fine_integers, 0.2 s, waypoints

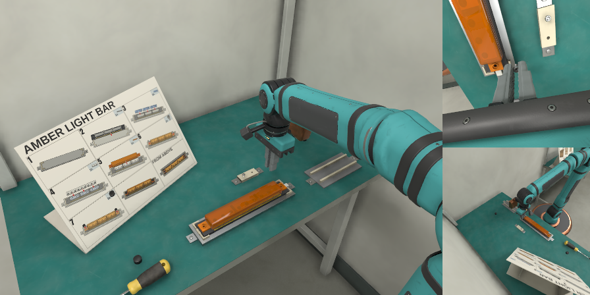R 521 -155 80, 1 1 -100, 100 -8 1, 8. Camera 26 399 732, 62 -47 -63, -61 -79 -1
52113,-15525,8028,23109,21279,193,806

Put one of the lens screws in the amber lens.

48108,-16070,6442,23113,21311,85,44
